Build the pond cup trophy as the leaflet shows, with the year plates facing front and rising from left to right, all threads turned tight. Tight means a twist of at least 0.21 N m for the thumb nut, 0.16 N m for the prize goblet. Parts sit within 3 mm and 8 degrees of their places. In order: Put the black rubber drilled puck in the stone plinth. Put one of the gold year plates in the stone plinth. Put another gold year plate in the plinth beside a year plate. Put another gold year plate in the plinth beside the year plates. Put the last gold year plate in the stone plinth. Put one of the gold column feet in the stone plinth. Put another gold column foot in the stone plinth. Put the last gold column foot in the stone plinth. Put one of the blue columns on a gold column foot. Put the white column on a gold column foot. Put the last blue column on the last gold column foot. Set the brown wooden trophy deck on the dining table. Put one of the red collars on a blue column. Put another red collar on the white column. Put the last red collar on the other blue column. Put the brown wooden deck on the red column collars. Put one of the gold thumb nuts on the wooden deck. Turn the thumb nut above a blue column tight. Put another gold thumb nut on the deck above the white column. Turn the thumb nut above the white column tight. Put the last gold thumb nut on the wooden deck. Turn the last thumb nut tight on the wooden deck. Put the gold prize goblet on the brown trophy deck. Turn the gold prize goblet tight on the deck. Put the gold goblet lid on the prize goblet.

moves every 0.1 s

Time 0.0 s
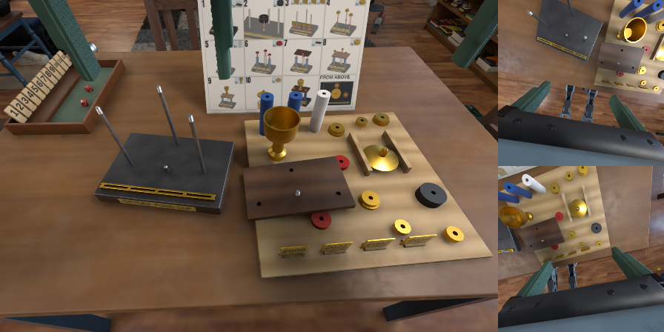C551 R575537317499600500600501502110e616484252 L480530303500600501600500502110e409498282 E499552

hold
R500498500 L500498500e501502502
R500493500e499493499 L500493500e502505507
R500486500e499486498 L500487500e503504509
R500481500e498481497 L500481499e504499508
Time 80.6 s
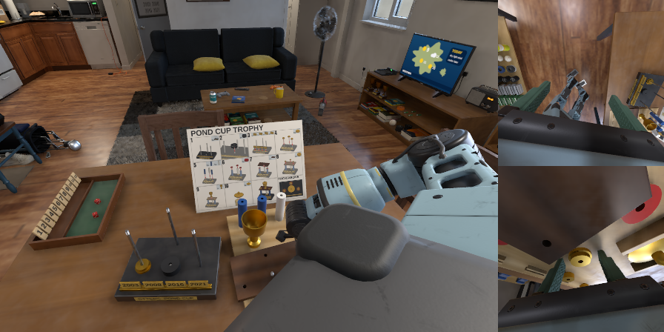C536 R555663343542590488525501597062e591564341 L413556225499600500508500600110e386523156 E454537

R500500499500500500460
R500500500500500500460
R500500500500500500460
R500500500500500500460
hold
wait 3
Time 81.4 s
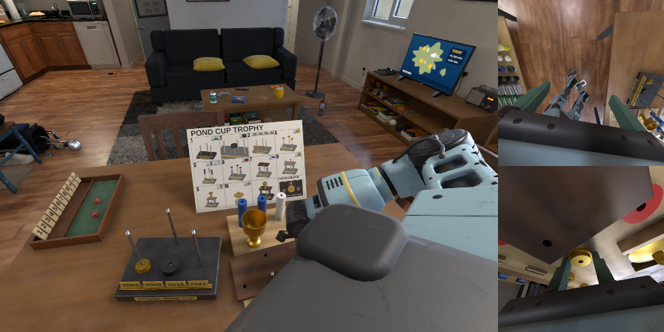C536 R555663343542590488525501597041e591564341 L413556225499600500508500600110e386523156 E454537

R500489500
R496476501500502500500
R481466503500511500500
R463463504500521500500
R448464507500528500500
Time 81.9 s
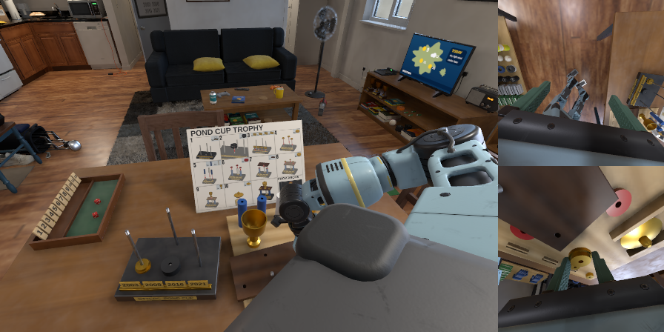C536 R547650344539590482540501592041e591561342 L413556225499600500508500600110e386523156 E454537

R442468509500532499500
R439470509500534499500
R438470509500534500500
R438471509500534501500e467500512
R438471509500534500500e467498511
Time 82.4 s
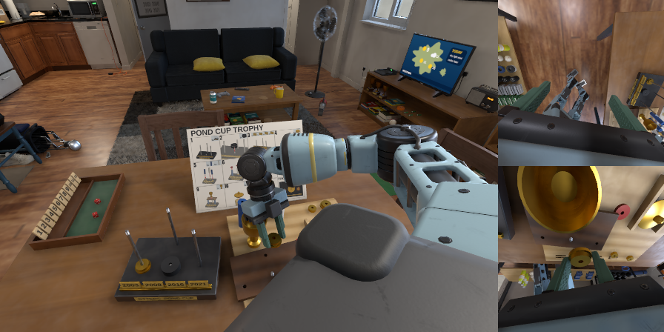C536 R515633349523590462586500552041e574564348 L413556224499600500508500600110e386523156 E454537

R438471510500534500500e466498509
R437470511500534500500
R437470511500534501500
R437472511500534500500
R436475513501535500500
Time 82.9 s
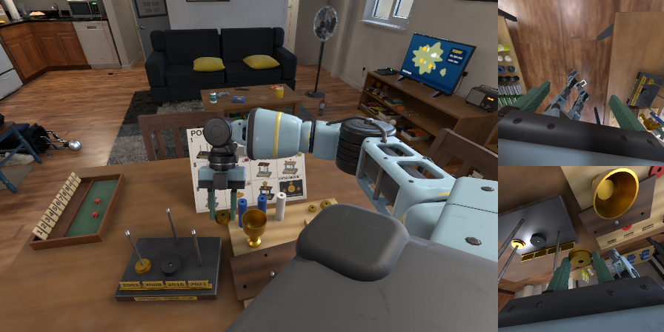C536 R481617355496589455600499490041e555563352 L413555224499600500508500600110e386523156 E454537

R435480513501536500500
R436492513501536501500e464497499
R439502513501533501500e465499497
R454509511501525500500e472502496
R471511508501517500500
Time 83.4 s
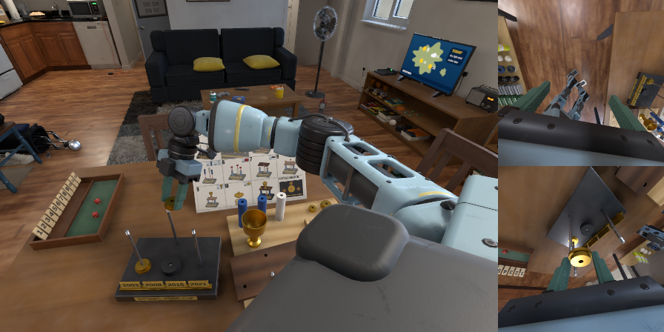C536 R449613361473590465577499436041e536562351 L413556224499600500508500600110e386523156 E454537

R486506504501509501500
hold
hold
hold
R500503501
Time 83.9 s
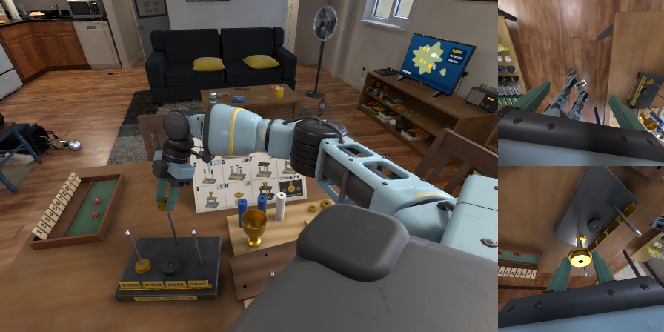C536 R445615362469590468572500430041e534563351 L413555224499600500508500600110e386523156 E454537

R501506501
R501508500
R500508500
R500506500
hold
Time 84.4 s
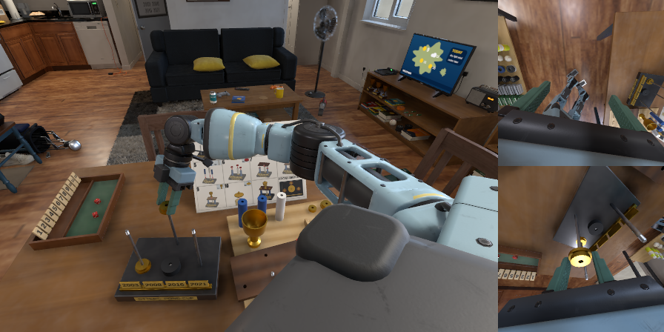C536 R446618362469590468572500430041e534564351 L413555224499600500508500600110e386523156 E454537

hold
hold
R500515500
R500532500
R500540500
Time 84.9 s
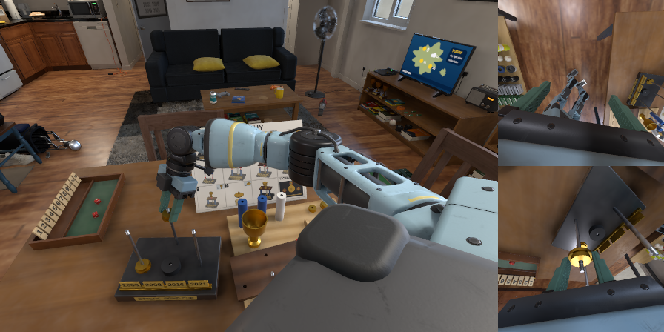C536 R446625362469590468572500430041e533567350 L413555224499600500508500600110e386523156 E454537

R500538500
R500537500
R500538500e491514493
R500538500
R500536500
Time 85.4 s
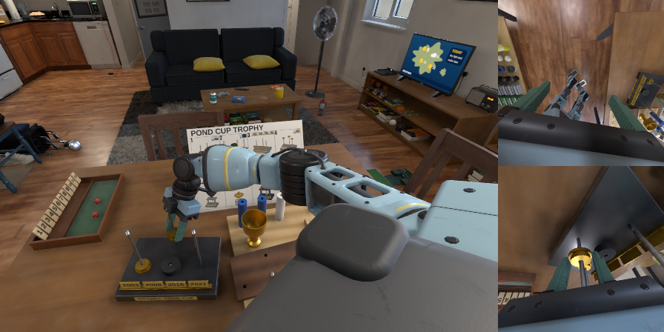C536 R446648362469590468572500430041e529576346 L413555224499600500508500600110e386523156 E454537

R500530500
R500521500
R500513500
R500509500500500500514
hold
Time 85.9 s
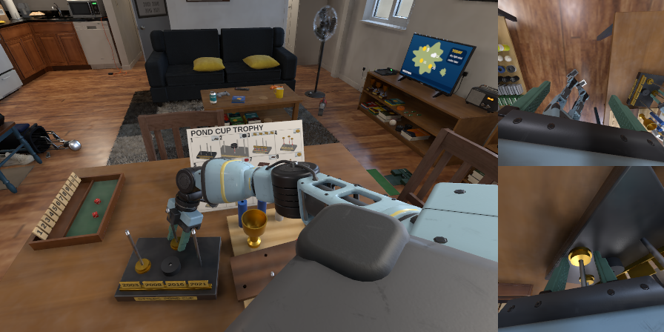C536 R446657362469590468572500430052e525582343 L413555224499600500508500600110e386523156 E454537

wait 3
R500500500
hold
hold
R500490500
R503479501500501500500
R515470509500504500500
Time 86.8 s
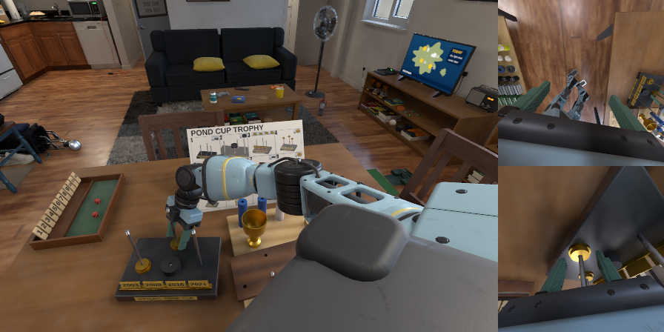C536 R446653362469590468571500430055e528580344 L413556224499600500508500600110e386523156 E454537

R530468517500507500507
R543471525500510500500e548481515
R550478528499511500500e550482511
R552482529499512500500
R552482529500512500500
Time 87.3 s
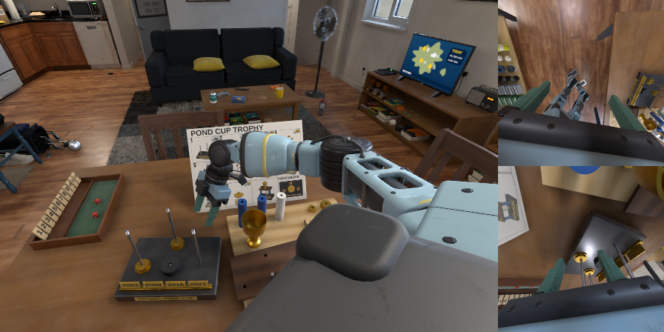C536 R465640373464590474559500419062e553571350 L413556224499600500508500600110e386523156 E454537

R552481530500512500500
R553482530499512500500
R553483530499513500500
R553482530500513500500
R553482530500512500500e531484494
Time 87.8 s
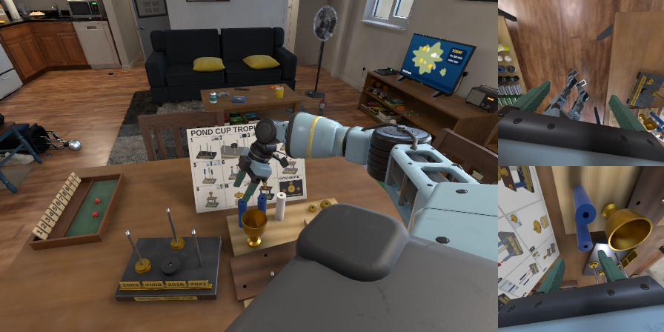C536 R497629391459590484536500407062e575564348 L413556224499600500508500600110e386523156 E454537

R553483530500512500500e527484493
R554485529500513499500
R556489528500513499500
R557503523500513500500
R557514517500514500500
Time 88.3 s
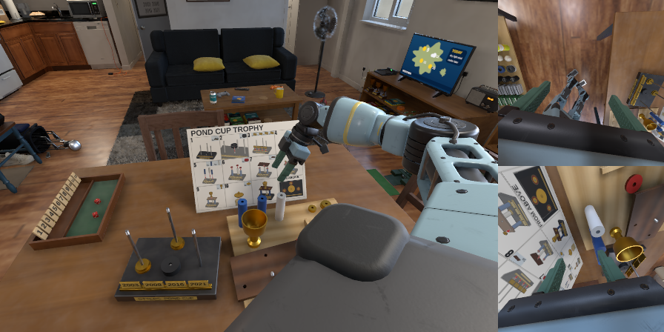C536 R527624406456590494513499401062e588558344 L413556224499600500508500600110e386523156 E454537

R555526510500514500500
R552534506500513500500
R550539503500512500500
R549539502500512500500
R547538501500512500500
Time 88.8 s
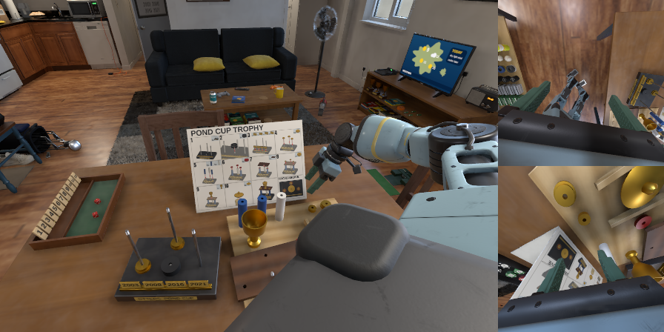C536 R555641409456590504489499401062e596560339 L413556224499600500508500600110e386523156 E454537

R543535501500511499500
R533527501501509499500
R521518501501506500500
R510509500
R503503500
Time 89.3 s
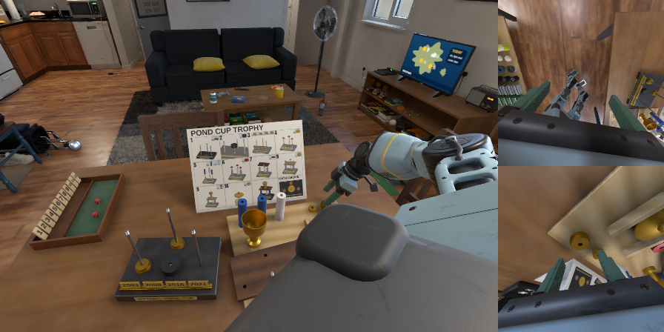C536 R570654410457590511475500403062e596564338 L413555224499600500508500600110e386523156 E454537

hold
hold
hold
hold
R501508498
R502517496
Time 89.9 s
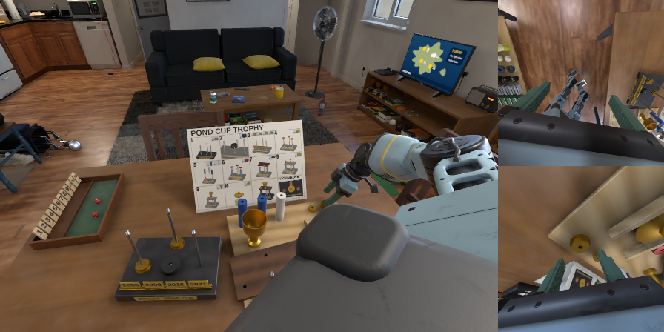C536 R571656409457590510475500403062e595565338 L413556224499600500508500600110e386523156 E454537

R501522497
R500520499
R499512500
R500505500
hold
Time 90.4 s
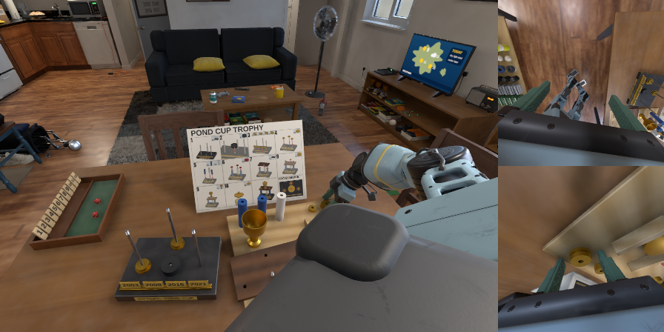C536 R571663409457590511475500403062e592571339 L413556224499600500508500600110e386523156 E454537

R501500500500500499460
R501500500499500499460
R500500500500500500460
R499500500500500500460
R500500500500500500490
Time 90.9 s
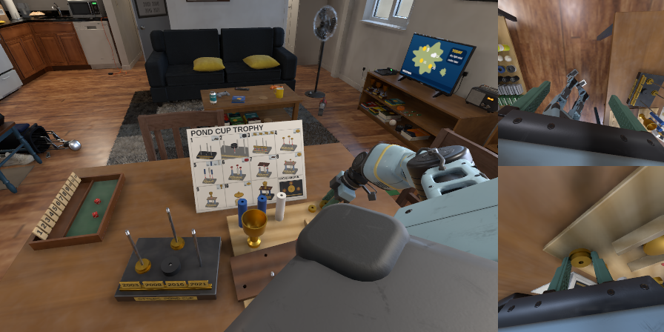C536 R571663409458590510475499403038e592571339 L413556224499600500508500600110e386523156 E454537

R500500500500500500490
R500500500500500500490
hold
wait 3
R500488500
R497476498500499500500
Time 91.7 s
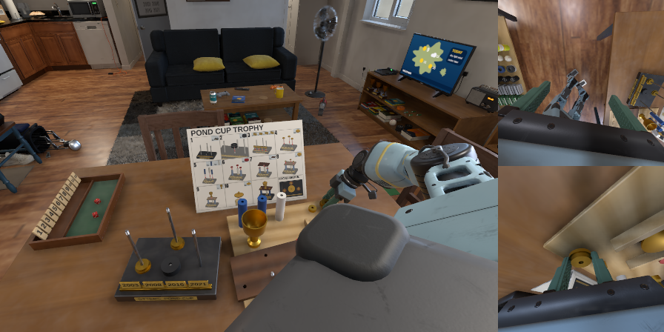C536 R571662409458590510475499403038e593570338 L413556224499600500508500600110e386523156 E454537

R483465490500492500500
R466462479500483501500
R455463472500477501500
R449467468499474500500
R447469467499473500500
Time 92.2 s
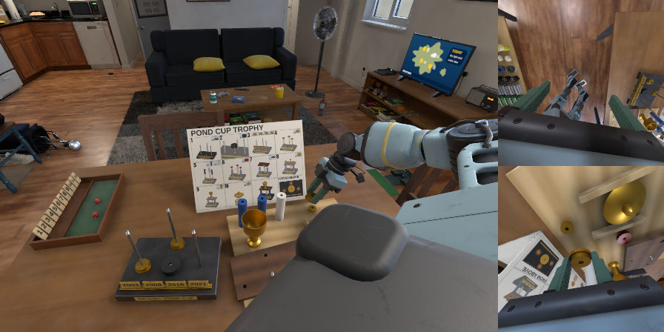C536 R550641396457590495511500401038e601556336 L413556224499600500508500600110e386523156 E454537

R447469467499473500500
R447469467499473500500
R447469467499473500500
R448470467500473501500e484503511
R448470467500473501500
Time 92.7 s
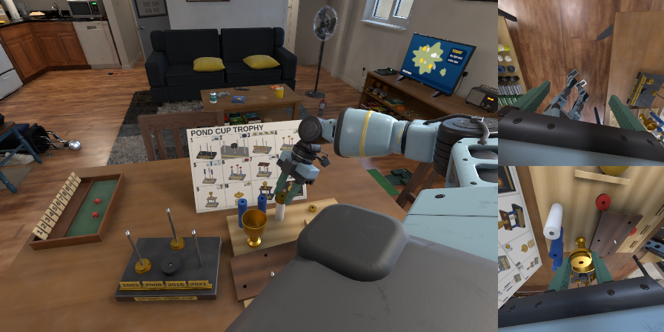C536 R525626380463590476554500416038e596556339 L413555224499600500508500600110e386523156 E454537

R448469468499473500500
R449471467499473500500
R448474467500473500500
R446480467500473500500
R445489466499473500500e445509516
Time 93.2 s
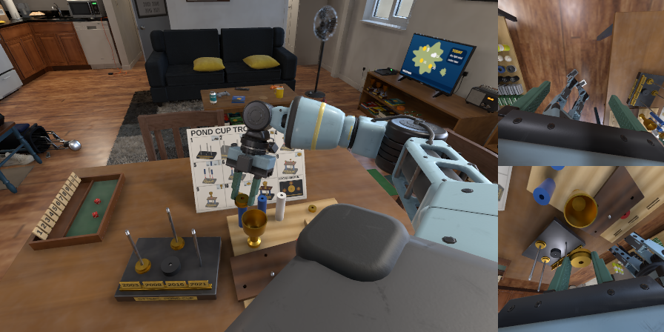C536 R496611362479590461588500453038e577561348 L413555224499600500508500600110e386523156 E454537

R445498466499472500500e440509513
R446506468500474500500e438510508
R451511470500476500500
R463509477500482501500
R475507485500488501500
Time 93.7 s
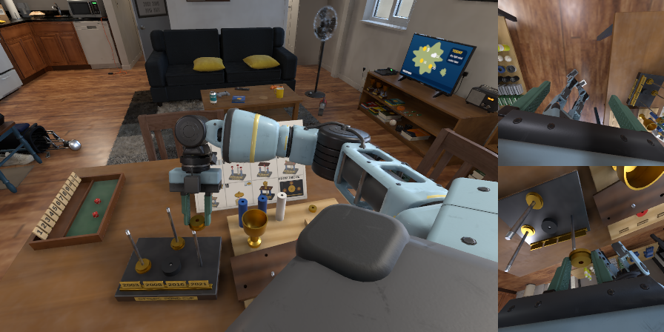C536 R469614345499590455600500498038e546566352 L413555224499600500508500600110e386523156 E454537

R488504493
R497501498500498500500
R501500500
R500500500
hold
R500502501
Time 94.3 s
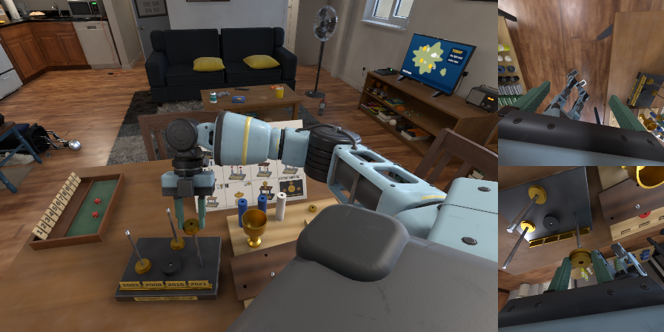C536 R467615344501590455600500502038e542567351 L413555224499600500508500600110e386523156 E454537

R500504501
R500507501
R500508501
R500506500
hold
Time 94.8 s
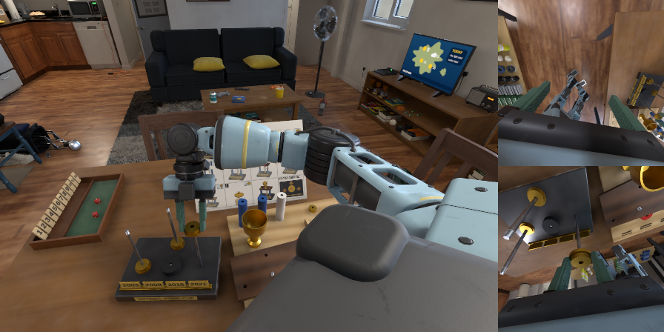C536 R467618344501589455600500502038e542568351 L413555224499600500508500600110e386523156 E454537

hold
hold
R500516500
R500532500
R501540500
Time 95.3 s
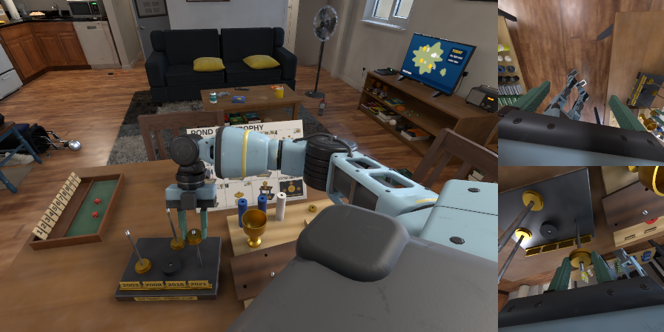C536 R467627344501589455600500502038e542571350 L413555224499600500508500600110e386523156 E454537

R500538500
R500538500e496512495
R500538500
R500538500
R500537500
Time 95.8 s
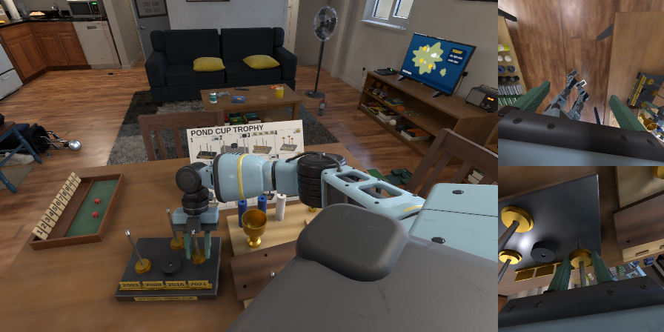C536 R467648344501589455600500502038e539579347 L413555224499600500508500600110e386523156 E454537

R500529500
R500520500
R500513500
R500509500500500500517
R500505500
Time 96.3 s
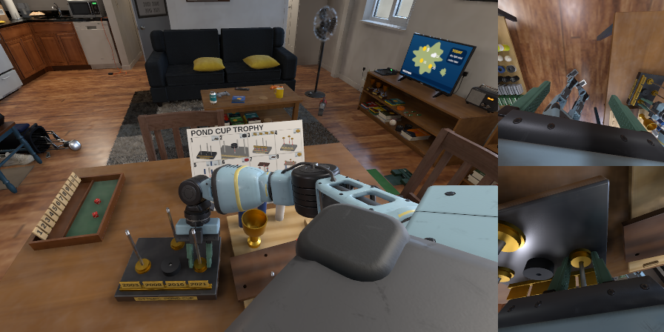C536 R467657344501589455600500502044e536584344 L413555224499600500508500600110e386523156 E454537

hold
hold
hold
hold
R500489500
R501477502501500500500
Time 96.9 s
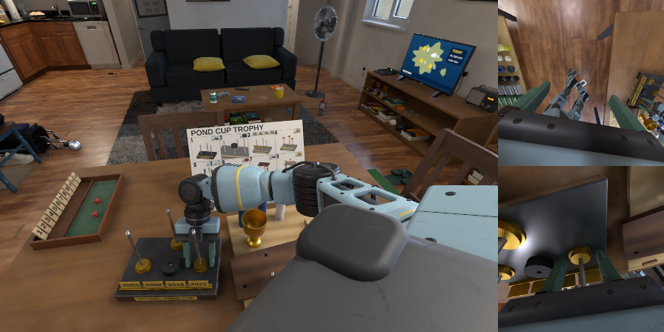C536 R467654344501590455600500502055e537584345 L413555224499600500508500600110e386523156 E454537

R506463511504500500500
R514456520508500500495e521473513
R521456533512500500500e527470513
R528463542514500500500e529473510
R532475549515500500500e530479507
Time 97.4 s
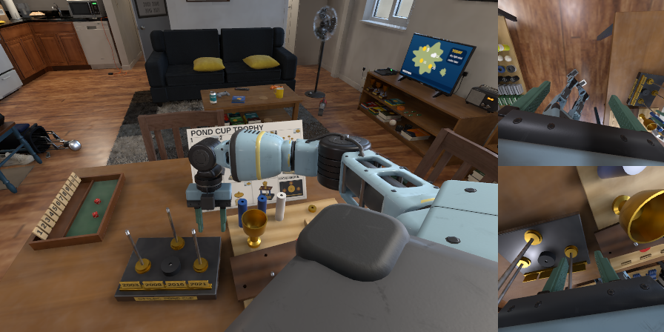C536 R477633361500597474600500501050e548571351 L413556224499600500508500600110e386523156 E454537

R534484554516500500500e529483504
R535494553515500500500e526489501
R533497550513500500500e522492499
R525500538510500500500e515495499
R516502525507500500500
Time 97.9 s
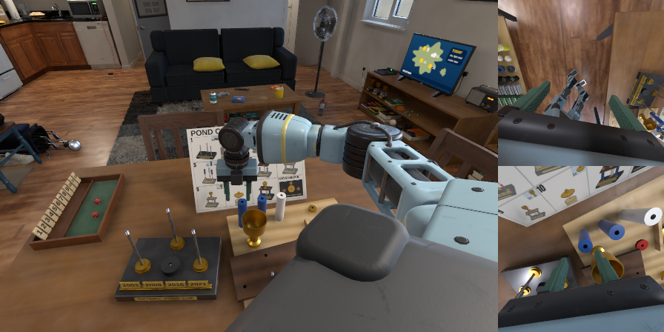C536 R493630384500600496600500501050e561565351 L413555224499600500508500600110e386523156 E454537

R508500513504500500500
hold
hold
hold
hold
R501508500
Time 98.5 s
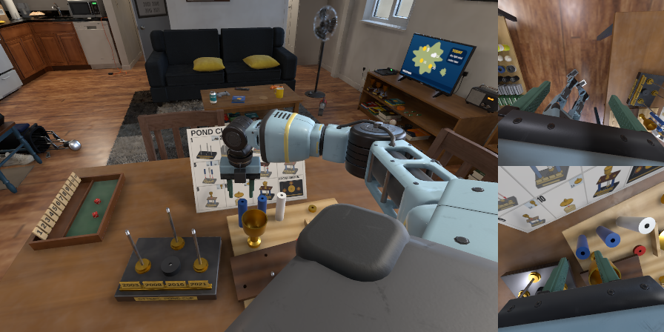C536 R495630387500600499600500501050e562564351 L413555224499600500508500600110e386523156 E454537

R503516500
R503522499
R502523500
R500521500
R500518500
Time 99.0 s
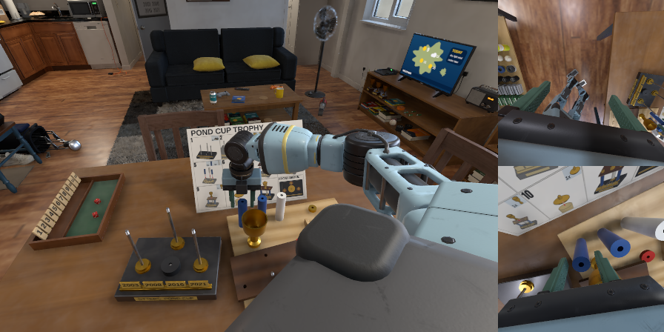C536 R496641387500600499600500501050e561569350 L413555224499600500508500600110e386523156 E454537

R500510500
hold
hold
R500500500500500500460
R500500500500500500460
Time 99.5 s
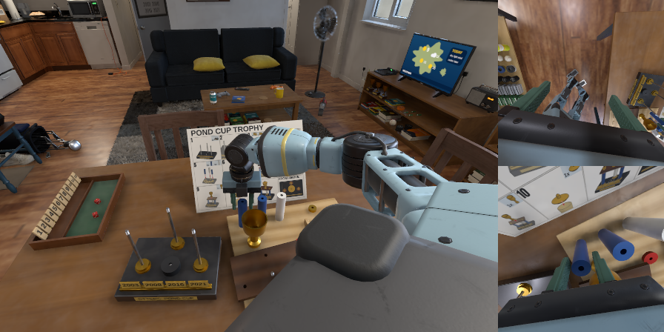C536 R496643387500600499600500501034e561570350 L413555224499600500508500600110e386523156 E454537

R500500500500500500460
R500500500500500500471
hold
hold
R500489500
R499477499
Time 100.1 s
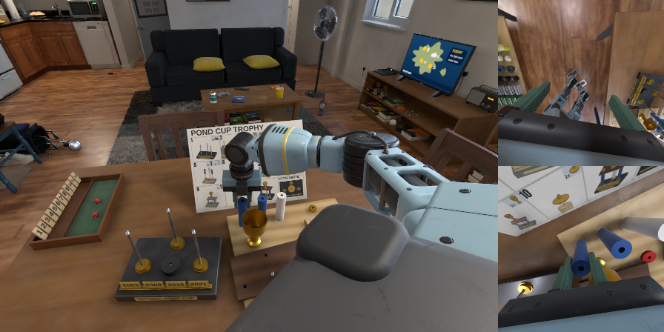C536 R496642387500600499600500501028e561569350 L413555224499600500508500600110e386523156 E454537

R492462495
R483453490e496482504
R471450483e486482505
R463453477500500500500e477486505
R459456475e471488504
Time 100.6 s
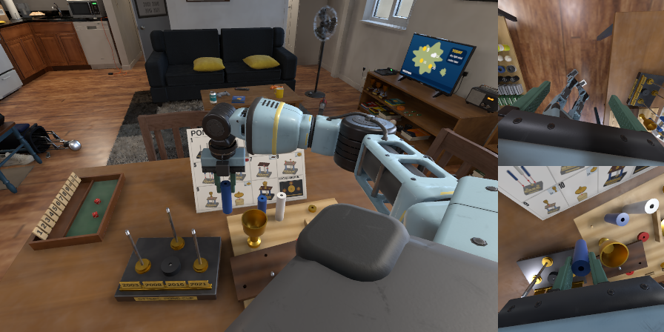C536 R482616379500600500600500501028e557561352 L413555224499600500508500600110e386523156 E454537

R457457474e466487503
R457458474e463486501
R457459474e460485499
R455463472e457485496
R452471470e453487492
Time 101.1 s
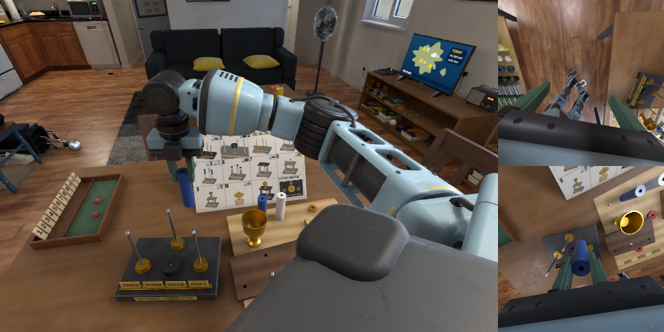C536 R458595364500600500600500501028e536554352 L413555224499600500508500600110e386523156 E454537

R448483468e449491488
R446495467e448495484
R447505468e450499480
R451509471e455501478
R464510477e466502481
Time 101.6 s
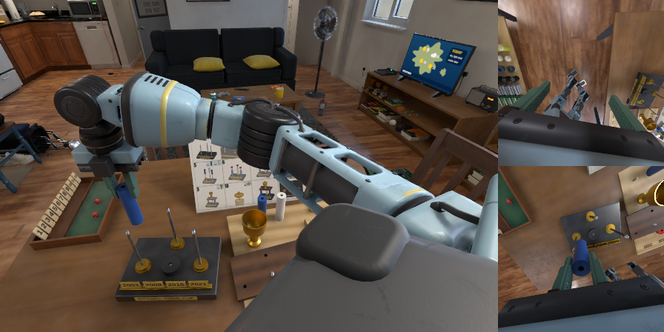C536 R431595348500600499600500502028e509551343 L413556224499600500508500600110e386523156 E454537

R477508485e478502487
R489503494
hold
hold
R500500500
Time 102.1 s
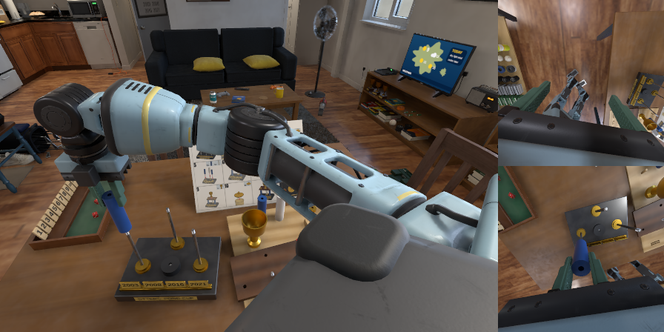C536 R427596345500600500600500501028e504552339 L413555224499600500508500600110e386523156 E454537

hold
R500502500
R500504500
R500507500
R500508500
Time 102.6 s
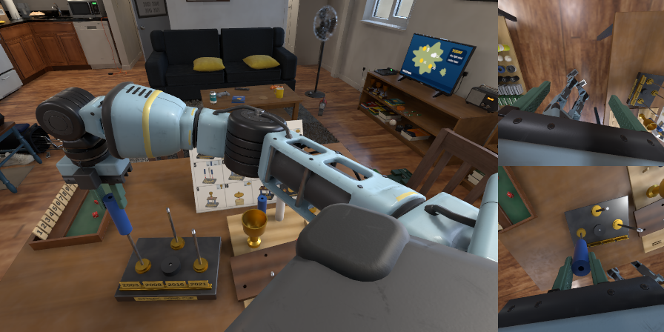C536 R427598345500600499600500501028e504553339 L413555224499600500508500600110e386523156 E454537

R500505500
hold
hold
R500514500
R500529500
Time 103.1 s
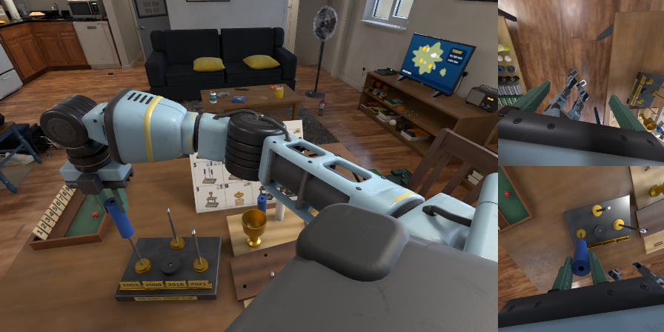C536 R427601345500600500600500501028e504554340 L413555224499600500508500600110e386523156 E454537

R500536500
R500535501
R500534500
R500534500
R500534500e500513497
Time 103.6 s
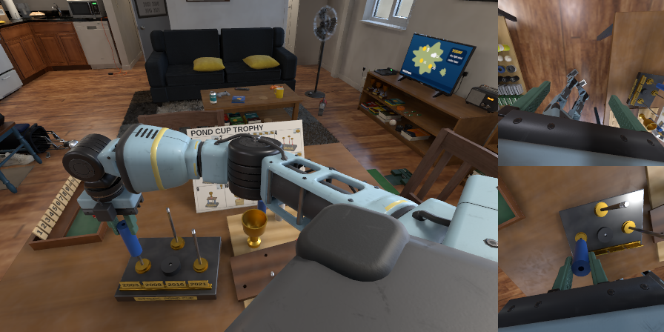C536 R427622345500600499600500501028e504564338 L413555224499600500508500600110e386523156 E454537

R500533500
R500527500
R500519500
R500513499
R500509500500500500515
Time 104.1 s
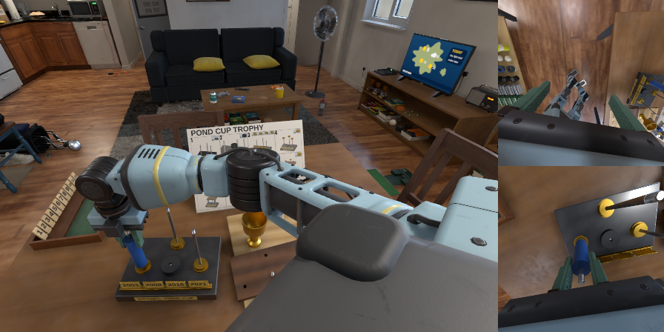C536 R427633345499600499600501502028e504570336 L413555224499600500508500600110e386523156 E454537

R500505500
hold
hold
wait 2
R500489500
R501476501
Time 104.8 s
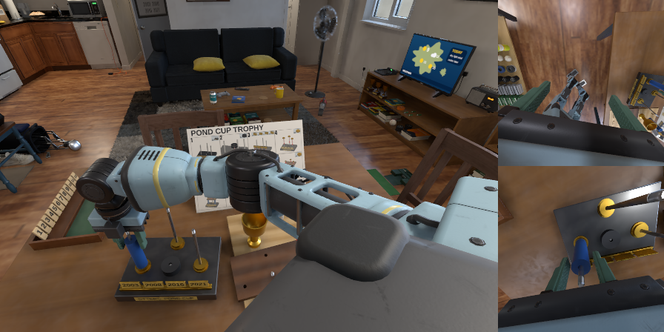C536 R427633344500600499600500502043e504570336 L413555224499600500508500600110e386523156 E454537

R502460502
R507450503e507475511
R522453510e522476518
R539466520500500499507e538485524
R551488526e549497524
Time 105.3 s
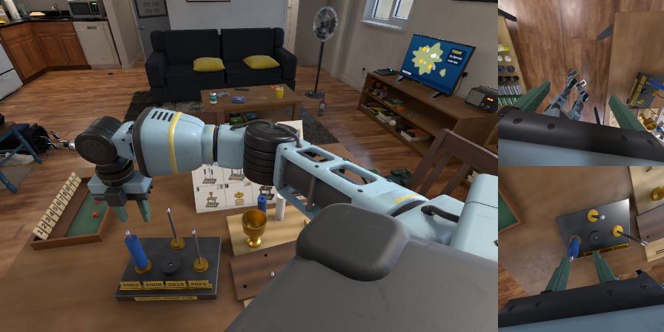C536 R436611350500600500600500502047e514560345 L413556224499600500508500600110e386523156 E454537

R556504528e554504521
R558512528e557506516
R558515528e556506511
R557514528500500500500e554503507
R557514528e553501504
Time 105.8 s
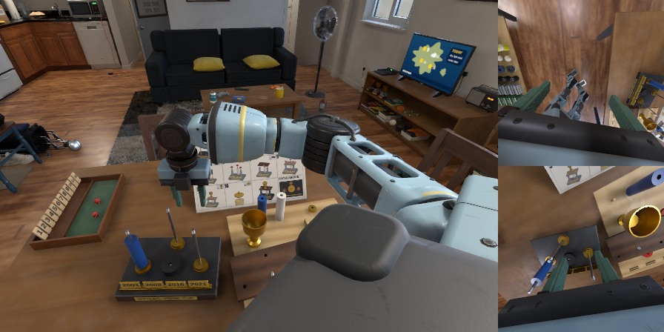C536 R466616365500600500600500502050e543562352 L413555224499600500508500600110e386523156 E454537

R557515528
R557514528
R556513528
R557514528
R557514528
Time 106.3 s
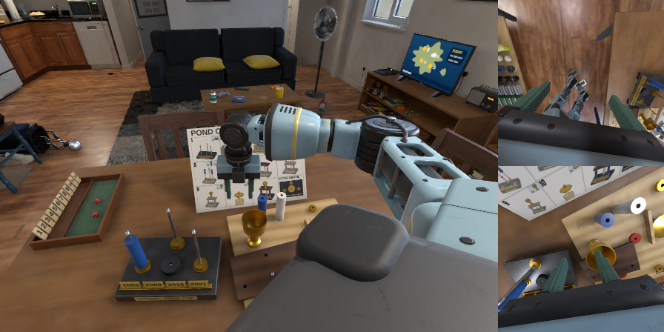C536 R494623378500600500600500502050e569562350 L413555224499600500508500600110e386523156 E454537

R556513528
R554513527e530492491
R550512525
R538509519
R525506512
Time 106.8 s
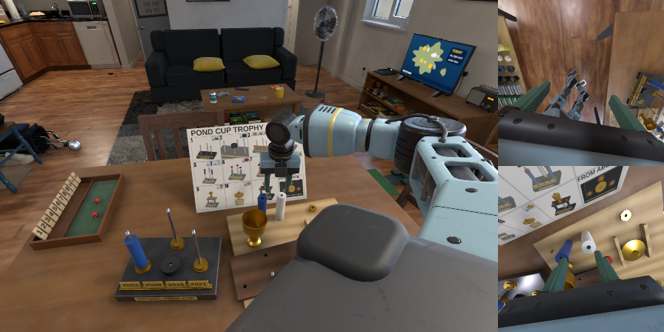C536 R524630393500600500600500502050e584559346 L413555224499600500508500600110e386523156 E454537

R512503506
hold
hold
hold
R500507500
